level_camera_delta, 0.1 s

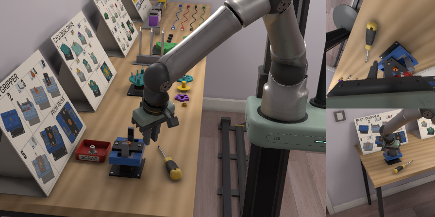R -8 662 1294, -7 94 34, -79 16 -59, 16. Camera 765, 2 40 92, 100 -4 0

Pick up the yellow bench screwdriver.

R509504498515458484500
